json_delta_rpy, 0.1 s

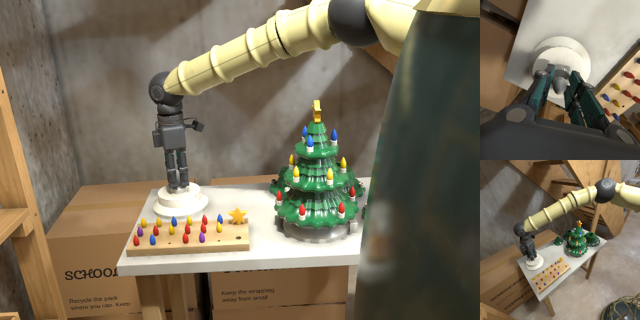R 949 32 84, 1 0 -100, -98 18 -1, 28. Base. Camera -21 276 504, 85 -37 -36, -42 -91 -6

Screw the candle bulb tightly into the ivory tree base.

{"arm": {"rotation": {"roll": 0.1, "pitch": 0.3, "yaw": 11.3}}}
